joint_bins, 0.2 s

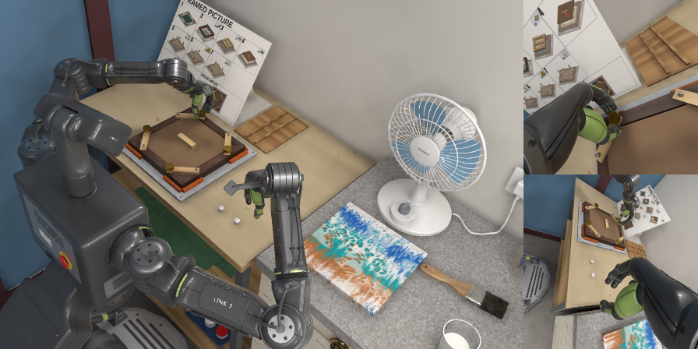R joints 101 76 -61 122 119 -84 -6, 332 -238 197, 0 0 -100, 49 87 0, 31, tips 15 24 124, 23 70 125, 6 70 125, -10 41 66, -21 39 59. L joints 95 48 -87 94 63 -76 60, 586 244 63, -1 -1 -100, -98 -18 1, 28, tips 15 -25 125, 24 -68 125, 6 -68 125, -10 -40 66, -21 -39 59. Torso joints 269. Base. Camera -357 -825 1191, 55 46 -70, 70 -71 8

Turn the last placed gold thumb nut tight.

128 128 128 128 128 128 128 82 128 128 128 128 128 128 128 128 128 128 128 128 128 128 128 132 106 122 116 116 81 203 76 128 128 128 128 128 128 128 128 128 128 128 128 128 128 128 127 128 128 128
